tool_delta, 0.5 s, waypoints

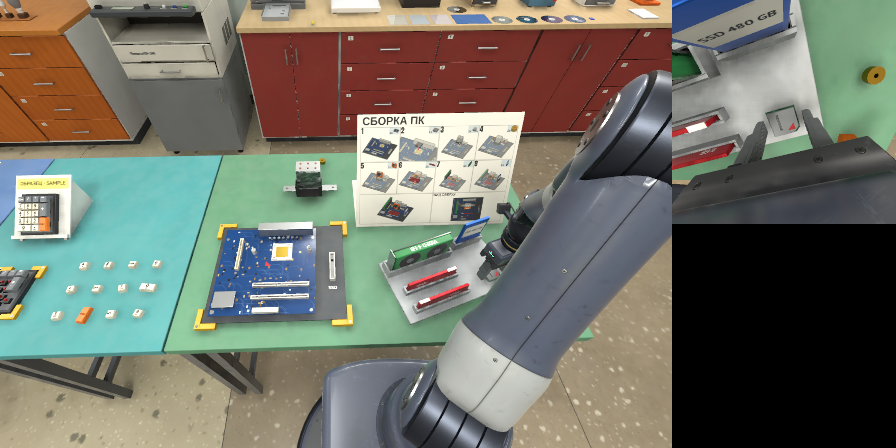R 385 655 368, 0 100 1, 94 0 35, 52. Base. Head 0 52. Camera 689, 0 79 62, 100 0 0

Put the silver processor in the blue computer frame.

R499500502500501500496 B500500500
